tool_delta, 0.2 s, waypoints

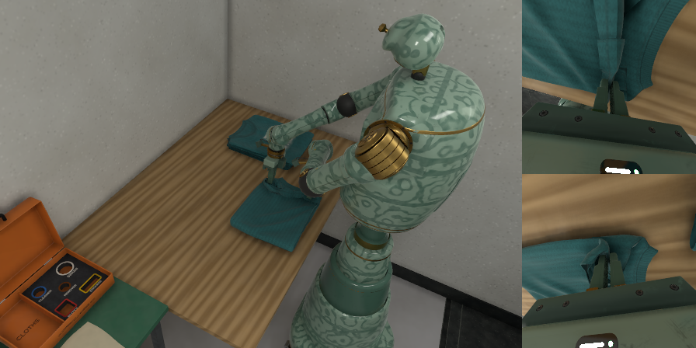R 110 1154 1276, -7 99 -12, 46 14 88, 6. L 265 1154 1195, -6 99 -12, 45 14 88, 6. Base. Camera 1203, 4 66 75, 100 -6 0

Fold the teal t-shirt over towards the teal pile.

R499502503508500500501 L499502501504501500498 B500500500
